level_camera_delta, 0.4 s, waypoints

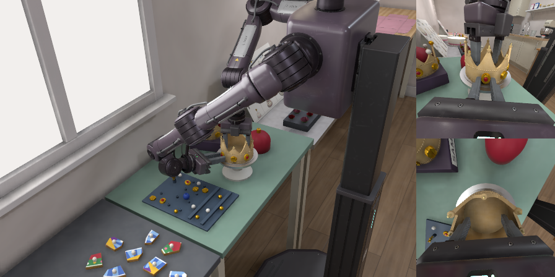R 66 846 1255, 0 100 0, 98 0 -21, 70. L 0 862 1216, 84 20 50, 52 0 -86, 21. Base. Camera 966, -3 54 84, 100 5 0

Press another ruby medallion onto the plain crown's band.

R500500500 L502499502500500500498 B500500500
